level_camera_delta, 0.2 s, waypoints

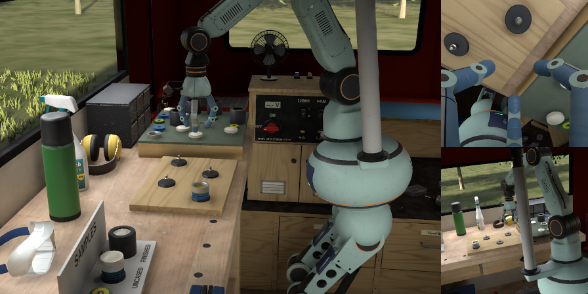R -72 467 1545, 0 100 0, 7 0 100, 53, tips 0 -35 146, 30 17 146, -30 17 146. Base. Camera 609, 0 33 94, 100 0 0

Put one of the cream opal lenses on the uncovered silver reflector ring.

R492517598500500500500t500501500i500499500m501501500 B500500500
